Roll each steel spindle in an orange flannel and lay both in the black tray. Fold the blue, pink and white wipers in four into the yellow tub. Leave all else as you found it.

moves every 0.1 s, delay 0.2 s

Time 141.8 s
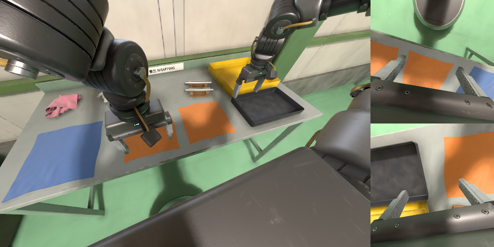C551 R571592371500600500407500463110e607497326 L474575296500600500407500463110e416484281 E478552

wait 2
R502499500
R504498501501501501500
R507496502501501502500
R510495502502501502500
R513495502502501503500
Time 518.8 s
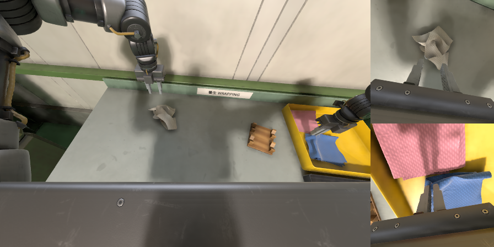C558 R664640326500600500599500488007e655545271 L465604363500600500600500494038e419512328 E500558

R498505500
R498505500
R499506500
R499506500
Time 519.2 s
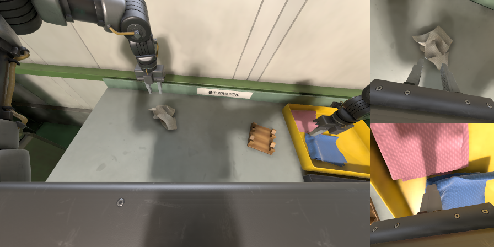C558 R663642325500600500599500487000e654546271 L465604363500600500600500494038e418512328 E500558

R498505500
R498505500
R499504500
R499504500
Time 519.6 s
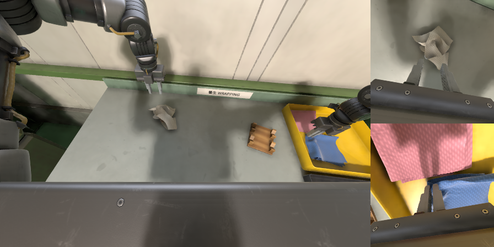C558 R662644326500600500599500487005e654547272 L465604363500600500600500494038e418512328 E500558

hold
R500502500
hold
hold
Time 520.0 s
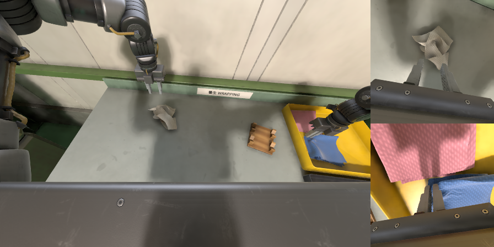C558 R662646326500600499599500487005e654547273 L465604363500600500600500494038e419512328 E500558

hold
R500500500
R500496500
R500490500
R498484501501500500500
R496480501501500500504
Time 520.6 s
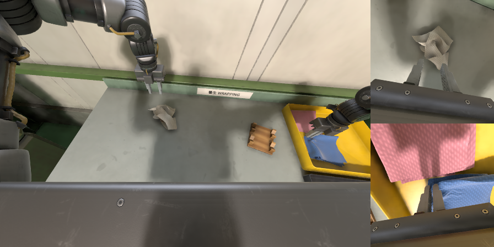C558 R662645325500600500599500487005e654547272 L465604363500600500600500494038e419512328 E500558

R494478503
R493478503
R492480504
R491480505
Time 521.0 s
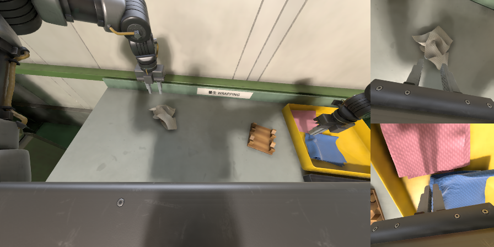C558 R661637326500600501599500487009e655545270 L465604363500600500600500494038e419512328 E500558

R491481504
R491484503499500500503
R493488503
R495491502500500500500
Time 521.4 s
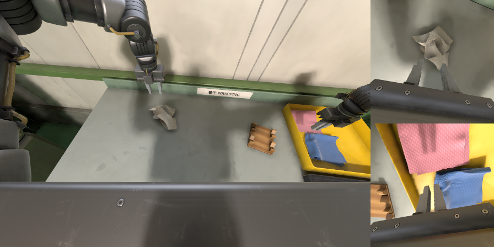C558 R657629328500600501599500487009e655543270 L465604363500600500600500494038e419512328 E500558

R498495501
R499498500
hold
hold
